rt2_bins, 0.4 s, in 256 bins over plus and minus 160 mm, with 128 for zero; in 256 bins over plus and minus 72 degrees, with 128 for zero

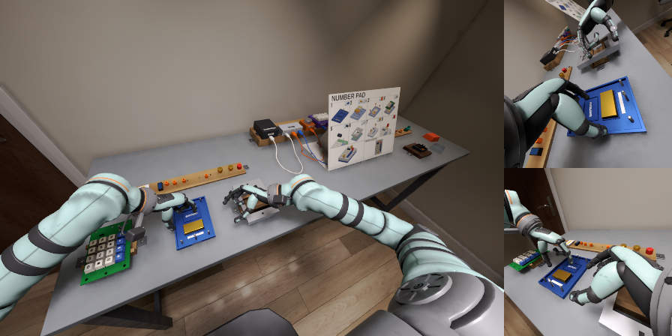R 412 -114 72, -14 81 -57, 99 17 -1, 35, tips 13 7 104, 13 72 106, 5 37 63. L 455 13 37, -13 -10 -99, -45 89 -3, 39, tips 13 -4 104, 13 -75 106, 6 -36 58. Base. Camera 175 -36 489, 62 -34 -71, -40 -91 8

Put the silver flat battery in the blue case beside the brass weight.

0 128 128 128 128 128 128 146 128 128 128 128 128 128 128 128 128 145 142 130 123 134 173 130 128 128 128 128 128 128 128 128 129 128 128 128
